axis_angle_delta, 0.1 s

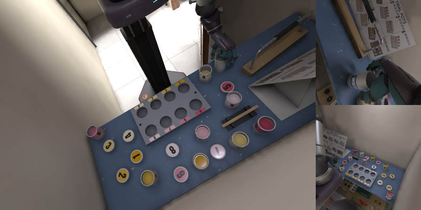R 356 256 71, 17 -30 -94, 88 48 0, 65, tips 15 7 125, 24 87 125, 6 86 126, -10 40 66, -21 39 59. Base. Camera 733 -88 697, -47 -2 -88, 43 87 -25

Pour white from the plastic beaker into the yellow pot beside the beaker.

position: 0.0 0.0 0.0; rotation: 0.81 0.59 0.00 0.7; gripper: 5.6; thumb: 0.0 0.3 0.0; index: 0.0 -0.5 0.0; middle: 0.0 -0.5 0.0; ring: 0.0 0.0 0.0; little: 0.0 0.0 0.0
base: 0.0 0.0 0.0
